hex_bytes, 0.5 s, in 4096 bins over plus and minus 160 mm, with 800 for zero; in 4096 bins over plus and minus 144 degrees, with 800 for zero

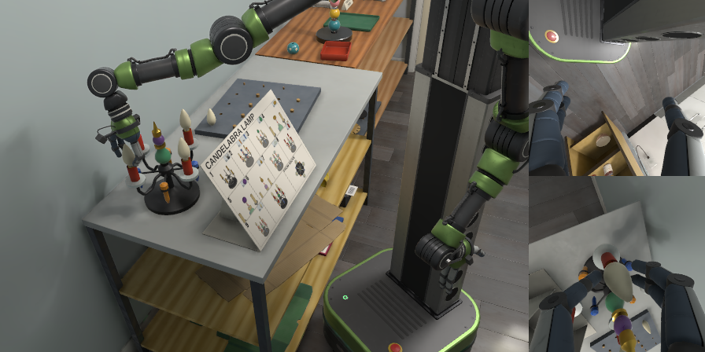R -448 798 1126, -20 97 17, -74 -26 62, 41, tips 0 -30 145, 12 29 147, -12 28 147. L 498 1145 941, 33 92 21, 78 -39 49, 126, tips 0 75 145, 12 -74 147, -12 -74 147. Base. Camera 1810, -5 62 78, 100 7 0

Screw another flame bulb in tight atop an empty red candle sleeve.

7E58107FF8008DF4C6AD5800800800800800800800800800800800800800800800000800800800800800800800800800800800800
